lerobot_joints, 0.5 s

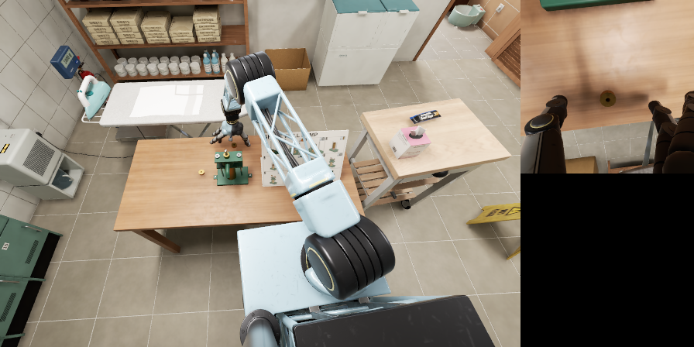R joints -17 74 -2 72 8 33 -65, 819 229 844, 1 5 -100, 25 97 5, 147, tips 0 -84 179, 30 125 157, 0 86 180, -30 123 159. Torso joints 745. Base. Camera 6 194 1879, 49 -7 -87, -15 -99 0
{"j1.pos": -17.1, "j2.pos": 74.3, "j3.pos": -1.9, "j4.pos": 71.7, "j5.pos": 7.6, "j6.pos": 32.8, "j7.pos": -65.4, "grip.pos": 96, "thumb_x.pos": 0.0, "thumb_y.pos": -84.1, "thumb_z.pos": 179.1, "index_x.pos": 30.3, "index_y.pos": 124.7, "index_z.pos": 156.9, "middle_x.pos": 0.0, "middle_y.pos": 86.0, "middle_z.pos": 179.9, "ring_x.pos": -30.3, "ring_y.pos": 122.8, "ring_z.pos": 158.8, "t1.pos": 745.5, "forward.pos": 0.0, "left.pos": 0.0, "turn_left.pos": 0.0}

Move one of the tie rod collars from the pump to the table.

{"j1.pos": -17.1, "j2.pos": 72.1, "j3.pos": -1.8, "j4.pos": 73.4, "j5.pos": 7.4, "j6.pos": 33.3, "j7.pos": -65.3, "grip.pos": 98, "thumb_x.pos": 0.0, "thumb_y.pos": -86.1, "thumb_z.pos": 176.4, "index_x.pos": 30.3, "index_y.pos": 124.9, "index_z.pos": 157.0, "middle_x.pos": 0.0, "middle_y.pos": 84.1, "middle_z.pos": 178.5, "ring_x.pos": -30.3, "ring_y.pos": 125.2, "ring_z.pos": 156.4, "t1.pos": 745.7, "forward.pos": -0.2, "left.pos": 0.0, "turn_left.pos": 0.0}
